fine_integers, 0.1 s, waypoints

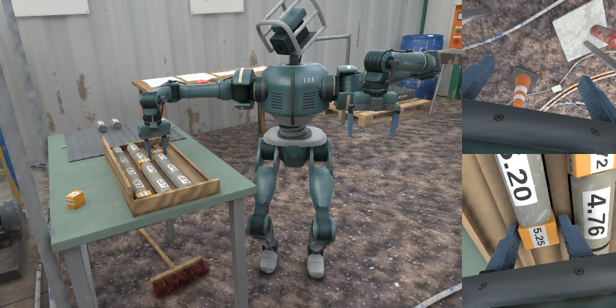R 389 -500 35, -1 -1 -100, 63 -77 0, 52. L 479 251 163, 0 0 -100, 0 100 0, 110. Base. Camera 1537 65 507, -91 -22 -37, -21 98 -5
38878,-50003,3523,29539,10517,-182,5191,47853,25113,16342,-3,-31412,1,11000,0,0,0

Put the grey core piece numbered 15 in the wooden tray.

38867,-50015,3695,29537,10607,-82,5190,47840,25110,16353,-2,-31414,2,11000,-2,15,0
